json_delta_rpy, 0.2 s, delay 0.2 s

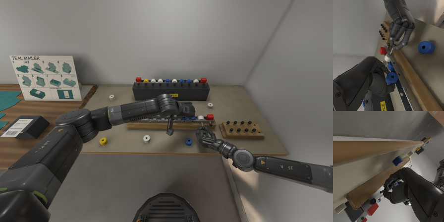R 447 -199 63, 100 3 -6, -5 91 -40, 6, tips 15 36 124, 24 56 125, 6 57 125, -10 42 56, -22 41 51. L 515 -101 94, 55 1 -83, -1 100 1, 18, tips 15 -24 124, 15 -68 125, 7 -45 63, -10 -43 56, -22 -41 51. Base. Head 0 45. Camera 92 -2 586, 68 0 -73, 0 -100 0

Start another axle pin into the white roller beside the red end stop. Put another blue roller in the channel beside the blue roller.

{"right": {"position": {"x": 4.0, "y": -0.1, "z": -0.1}, "grip": 0.00}, "left": {"position": {"x": -1.5, "y": -0.5, "z": -4.9}, "rotation": {"roll": -0.1, "pitch": -2.5, "yaw": 0.0}, "grip": 0.03}}
